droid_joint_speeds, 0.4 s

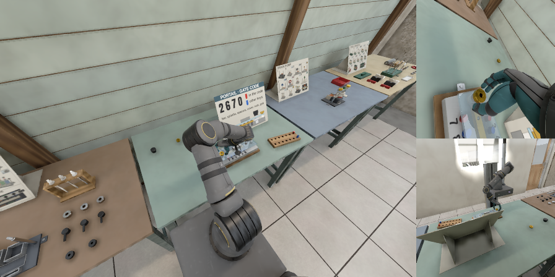R joints -4 61 -60 106 -84 -80 44, 421 -206 77, 0 -1 -100, 80 60 -1, 36, tips 13 15 104, 20 64 105, 5 64 105. Torso joints 591. Base. Camera 9 119 763, 59 -33 -74, -49 -87 0

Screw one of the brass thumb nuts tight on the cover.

[0.23, 0.37, 0.07, -1.06, -0.85, -0.66, -1.10, 0.55, 0.000, 0.000, 0.000, 0.000, 0.000, 0.000, 0.000, 0.000, 0.000, -0.001, 0.000, 0.000, 0.000]
